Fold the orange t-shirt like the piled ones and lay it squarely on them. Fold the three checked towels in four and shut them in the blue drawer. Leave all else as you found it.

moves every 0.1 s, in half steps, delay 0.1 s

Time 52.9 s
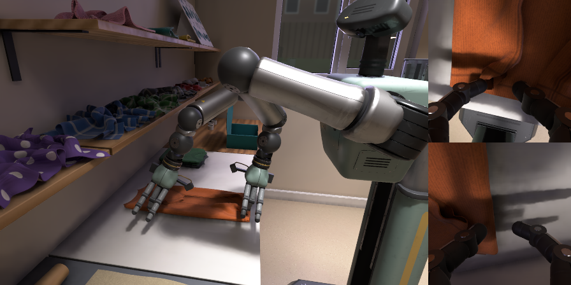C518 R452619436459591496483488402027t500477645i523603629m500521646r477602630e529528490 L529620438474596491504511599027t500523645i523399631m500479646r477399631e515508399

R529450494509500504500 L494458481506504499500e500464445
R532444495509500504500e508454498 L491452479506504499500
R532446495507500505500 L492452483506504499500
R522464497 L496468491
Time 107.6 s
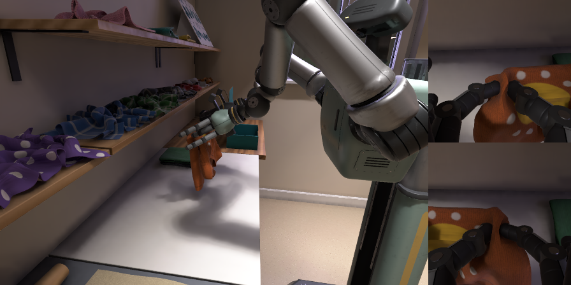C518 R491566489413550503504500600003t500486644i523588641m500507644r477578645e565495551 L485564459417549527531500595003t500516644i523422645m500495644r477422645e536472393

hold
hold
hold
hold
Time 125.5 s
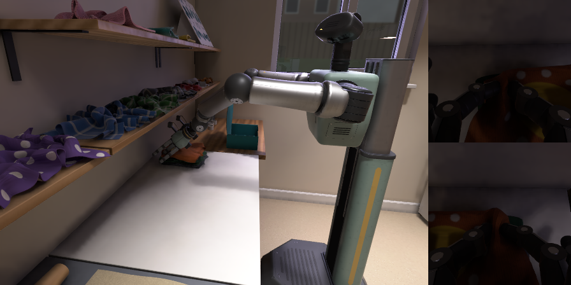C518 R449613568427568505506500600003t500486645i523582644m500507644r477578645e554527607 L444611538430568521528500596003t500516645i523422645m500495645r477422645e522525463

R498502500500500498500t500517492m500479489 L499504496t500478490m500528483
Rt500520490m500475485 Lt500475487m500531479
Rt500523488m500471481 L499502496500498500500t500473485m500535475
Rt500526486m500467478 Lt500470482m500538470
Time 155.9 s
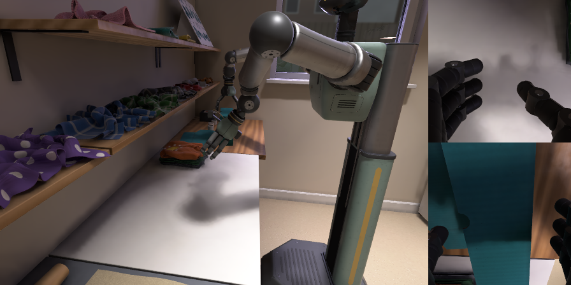C518 R525581646500600500600500496116t500433645i523566647m500566646r477566647e595486641 L498586479443581510518500598037t500529645i523474647m500473647r477473647e533489408

R502528498500498502500
R501520496e495520503
R502512498e495520503
R502506500
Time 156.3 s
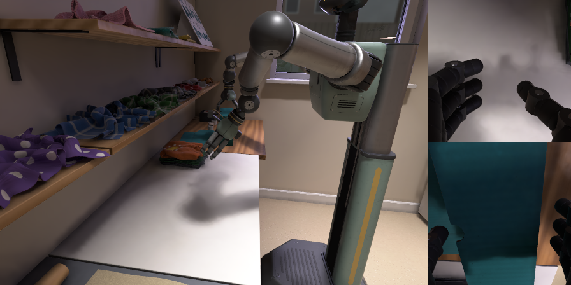C518 R525586646500600500600500497116t500433645i523566647m500566646r477566647e595489642 L498586479443581510518500598037t500529645i523474647m500473647r477473647e533489408

hold
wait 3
Rt500502500i500498500m500498500r500498500
Rt500505500i500495500m500495500r500495500
Rt500505500i500495500m500495500r500495500
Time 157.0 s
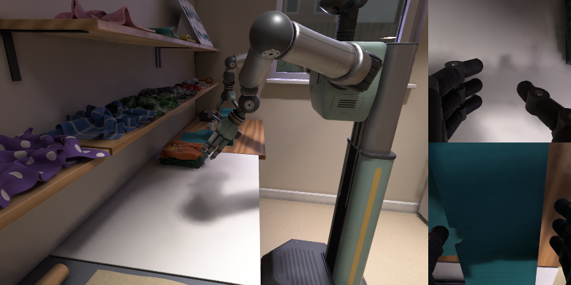C518 R525587646500600500600500497114t500434645i523564647m500565647r477564647e595491642 L498586479443581510518500598037t500529645i523474647m500473647r477473647e533489408

Ri500495500m500495500r500495500
Rt500502500i500495500m500495500r500495500
Rt500502500i500495500m500495500r500495500
Rt500502500i500495500m500495500r500495500
Rt500503500i500495500m500495500r500495500
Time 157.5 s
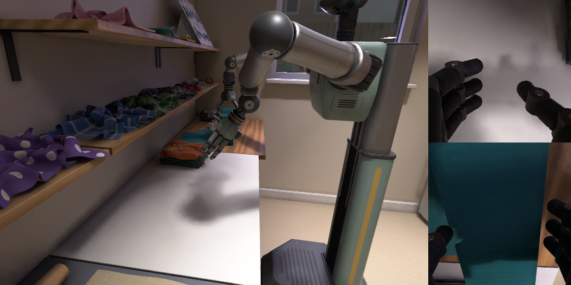C518 R525587646500600500600500497102t500438645i523557647m500558646r477557647e595491642 L498586479443581510518500598037t500529645i523474647m500473647r477473647e533489408

Rt500504499i500495500m500495500r500495500
Ri500495500m500495500r500495500
Rt500504500i500495500m500494500r500495500
Rt500504500i500495500m500494500r500495500
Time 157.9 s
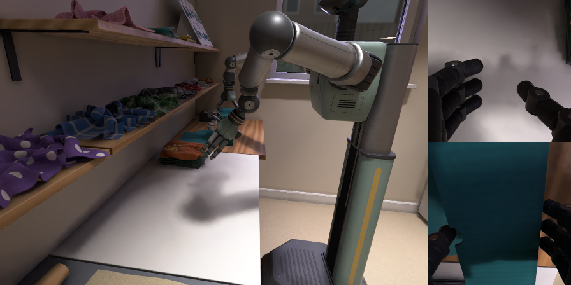C518 R525587646500600500600500497092t500442645i523551646m500552646r477551646e595491642 L498586479443581510518500598037t500529645i523474647m500473647r477473647e533489408

Rt500505500i500495500m500495500r500495500
Rt500505500i500495500m500495500r500495500
Rt500505500i500495500m500495500r500495500
Rt500505500i500495500m500495500r500495500
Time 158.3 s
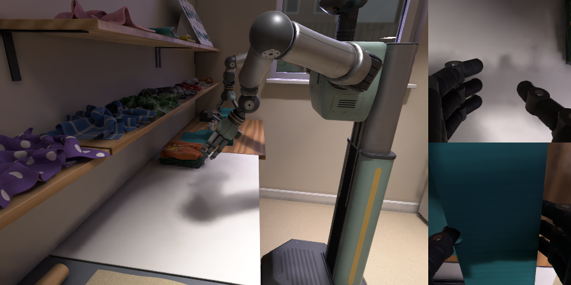C518 R525587646500600500600500497082t500447645i523546646m500546646r477546646e595491642 L498586479443581510518500598037t500529645i523474647m500473647r477473647e533489408

Rt500502500i500499500m500499500r500499500
Rt500505500i500498500m500498500r500498500
Rt500509500i500497500m500496500r500496500
Rt500510500i500496500m500495500r500495500
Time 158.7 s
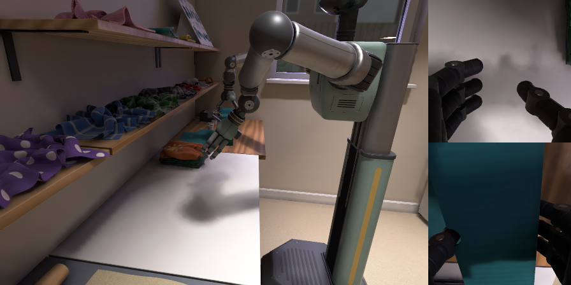C518 R525587646500600500600500496079t500448645i523544646m500544646r477544646e595491642 L498586479443581510518500598037t500529645i523474647m500473647r477473647e533489408

Ri500496500
Rt500508500i500494500m500494500r500494500
Rt500508500i500494500m500493500r500492500
Rt500508500
hold
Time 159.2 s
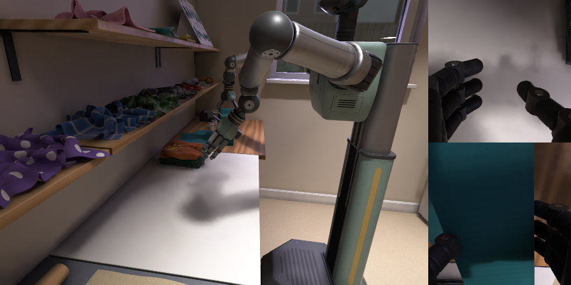C518 R525587646500600500600500496068t500455645i523539647m500540647r477541647e595491642 L498586479443581510518500598037t500529645i523474647m500473647r477473647e533489408

Rt500509500
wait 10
R508496498
R514496499500502502500
R521494502501504504500
R527494500501504504500
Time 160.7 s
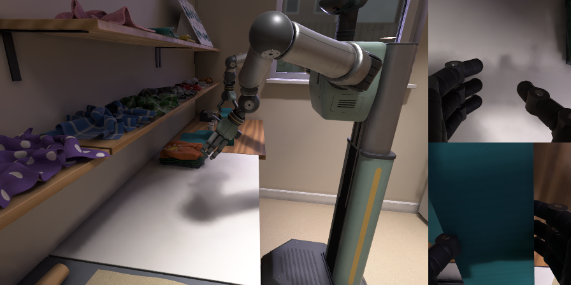C518 R526587646500600500600500496067t500455645i523539647m500540647r477541647e596491643 L498586479443581510518500598037t500529645i523474647m500473647r477473647e533489408

R530492497501504504500
R532492497501504506500
R533492493500506508500
R532492487500508508500
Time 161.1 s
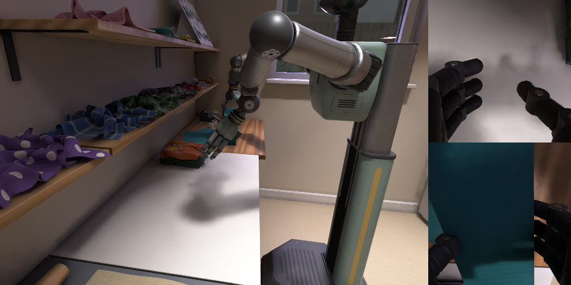C518 R532586646496600500600504493067t500455645i523539647m500540647r477541647e605492646 L498586479443581510518500598037t500529645i523474647m500473647r477473647e533489408

R533492483500508510500
R531494483500508510500
R531496483500506510500
R529496483501506512500
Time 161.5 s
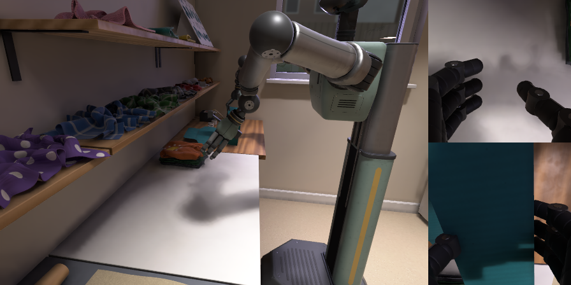C518 R539585643489599501599511487067t500455645i523539647m500540647r477541647e617497649 L498586479443581510518500598037t500529645i523474647m500473647r477473647e533489408

R530498485501504514500
R530498487501502516500
R530498487504502518500
R528498488504502518500
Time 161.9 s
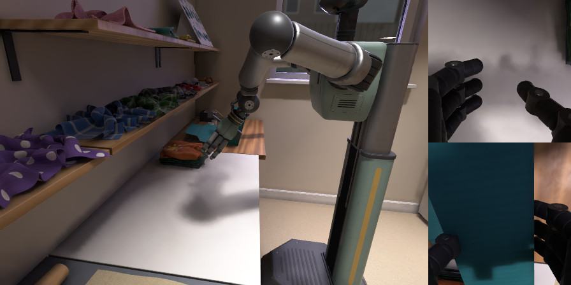C518 R544585640480598502597520484067t500455645i523539647m500540647r477541647e630504651 L498586479443581510518500598037t500529645i523474647m500473647r477473647e533489408

R526498490502500518500
R526498490502500518500
R526500490502500518500e562538484
R526500490502500518500
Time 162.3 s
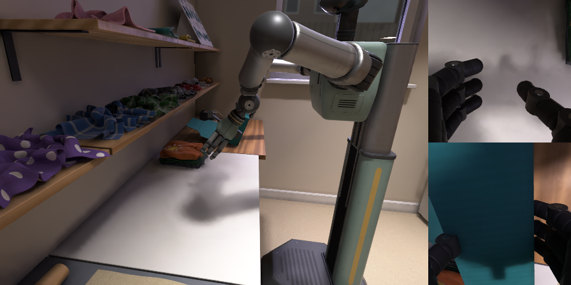C518 R550586638467594504593533484067t500455645i523539647m500540647r477541647e645515649 L498586479443581510518500598037t500529645i523474647m500473647r477473647e533489408

R528502490502500518500
R526502490502500518500e563534472
R527504492502500518500e563524468
R527506492504500518500e568522465
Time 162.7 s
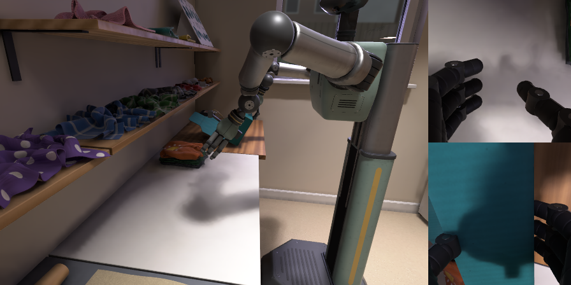C518 R555586637455589505588545484067t500455645i523539647m500540647r477541647e659523644 L498586479443581510518500598037t500529645i523474647m500473647r477473647e533489408

R523504493504500518500e561526462
R521504493501500514500e552528464
R517504494501502512500e538526467
R511502495502500510500e523520474
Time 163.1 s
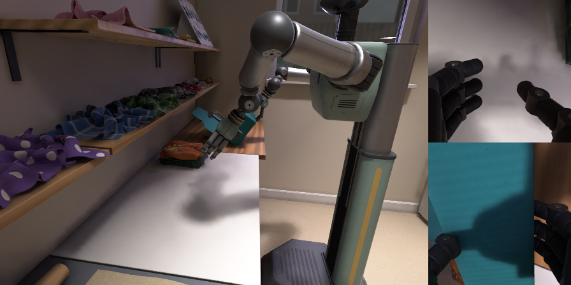C518 R560588636445583506582556485067t500455645i523539647m500540647r477541647e673528636 L498586479443581510518500598037t500529645i523474647m500473647r477473647e533489408

R505500497
R503498497500500502500
hold
hold
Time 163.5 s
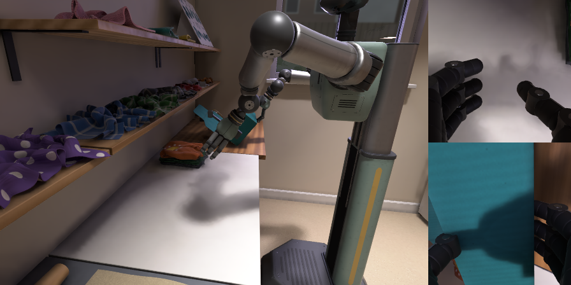C518 R561588635442581507580559485067t500455645i523539647m500540647r477541647e677531633 L498586479443581510517500598037t500529645i523474647m500473647r477473647e533489408

hold
hold
R498498498 B499500500
R496498499 B497500500
R496496499 B496500500
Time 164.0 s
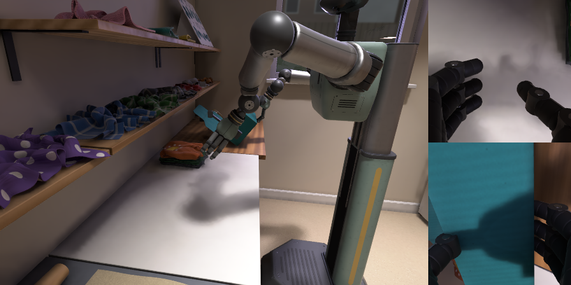C518 R561588635442581507580559485067t500455645i523539647m500540647r477541647e677531633 L498586479443581510518500598037t500529645i523474647m500473647r477473647e533489408

R496496499 B496500500
R492496500 B495500500
R490498500 B494500500
R488498501 B493500500
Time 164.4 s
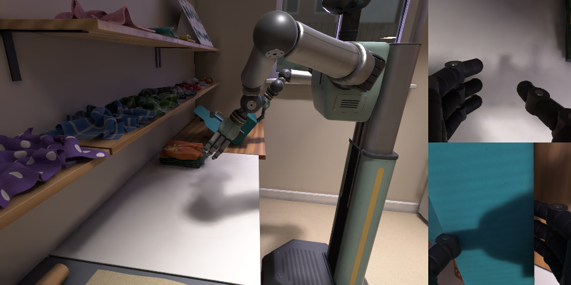C518 R561588635442581507580559485067t500455645i523539647m500540647r477541647e677530634 L500586478443581510518500598037t500529645i523474647m500473647r477473647e535489407

R488496501 B493500500
R486496501 B492500500
R484496501 B491500500
R482496502 B490500500
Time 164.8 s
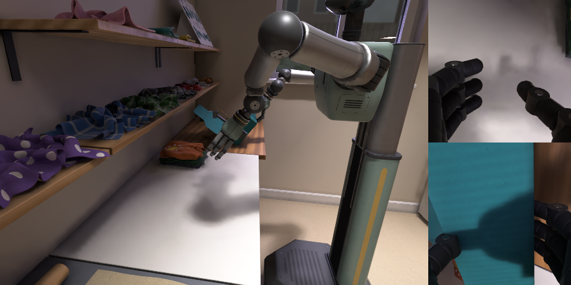C518 R561588635442581507580559485067t500455645i523539647m500540647r477541647e677529636 L503586478443581510518500598037t500529645i523474647m500473647r477473647e538489407

R480496502e474496514 B489500500
R478496503e472498514 B488500499
R478496503 B488500499
R478498501 B487500500
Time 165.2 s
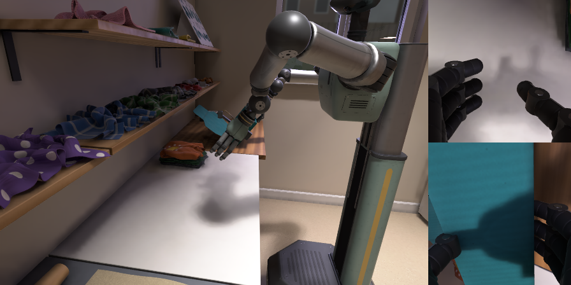C518 R561588636442581507580558485067t500455645i523539647m500540647r477541647e676527638 L508586477443581510518500598037t500529645i523474647m500473647r477473647e543489406

R476496501 B487500500
R474496502 B486500500
R474496504 B485500500
R472496504 B485500500
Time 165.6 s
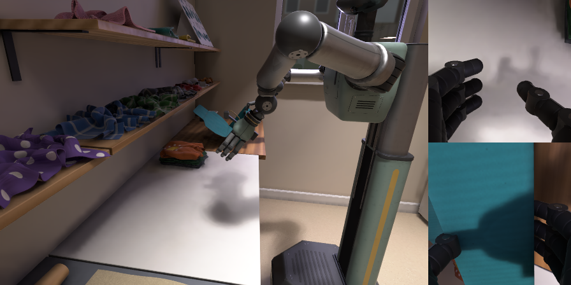C518 R561588636442581507580558485067t500455645i523539647m500540647r477541647e676524641 L513586476443581510518500598037t500529645i523474647m500473647r477473647e548489405

R472496502 B485500500
R472496504 B485500500
R468498503 B484500500
R470498503 B483500500
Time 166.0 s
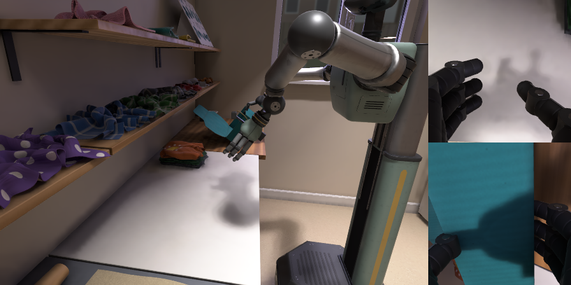C518 R561588636442581507580559485067t500455645i523539647m500540647r477541647e676520643 L520586475443581510518500598037t500529645i523474647m500473647r477473647e555489404

R470496503 B483500500
R470494504 B483500500
R468496505 B483500500
R468498503 B483500500
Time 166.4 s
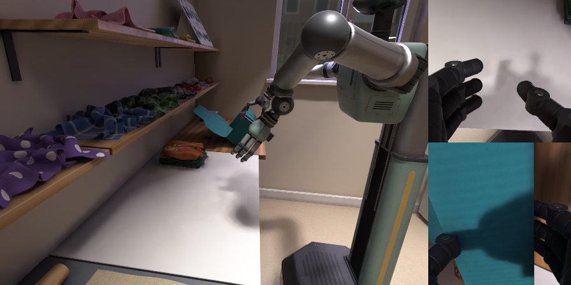C518 R561588636442581507580559485067t500455645i523539647m500540647r477541647e675515644 L527586474443581510518500598037t500529645i523474647m500473647r477473647e562489402

R468496503 B483500499
R468496503 B482500499
R470496504 B483500500
R470496504 B483500500
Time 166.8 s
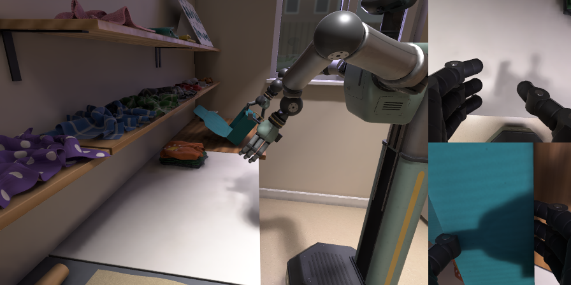C518 R561589636442581508580558485067t500455645i523539647m500540647r477541647e675511644 L534586473443581510518500598037t500529645i523474647m500473647r477473647e570489401

R468496503 B483500500
R468496503e457478499 B483500500
R470496503e461478500 B484500500
R470494504e461480498 B484500500
